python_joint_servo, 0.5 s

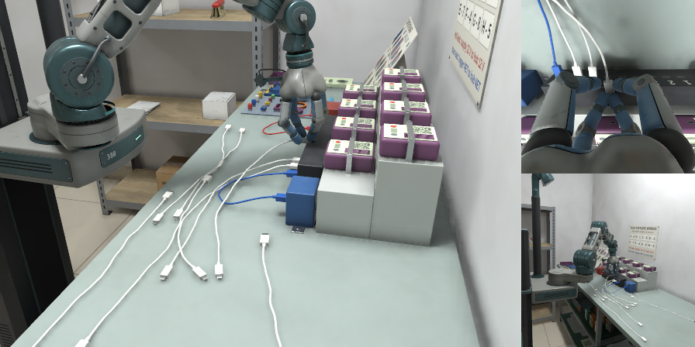R joints 36 -78 36 87 8 51 -12, 567 191 897, 14 1 -99, 67 73 10, 20, tips 0 -29 158, 24 0 159, 0 11 157, -8 0 158. Torso joints 576. Base. Camera 743 -795 1276, -26 86 -44, 96 28 -1
arm.servo_j([0.632, -1.362, 0.621, 1.519, 0.140, 0.884, -0.208])
arm.gripper.move(0.020)
arm.move_thumb(0.000, -0.029, 0.158)
arm.move_index(0.024, 0.000, 0.159)
arm.move_middle(0.000, 0.011, 0.157)
arm.move_ring(-0.008, 0.000, 0.158)
torso.move(0.576)
base.move(0.000, 0.000, 0.000)

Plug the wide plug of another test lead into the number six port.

arm.servo_j([0.681, -1.482, 0.579, 1.629, 0.240, 0.719, -0.201])
arm.gripper.move(0.005)
arm.move_index(0.029, 0.000, 0.159)
arm.move_middle(0.000, -0.001, 0.150)
arm.move_ring(0.004, 0.000, 0.151)
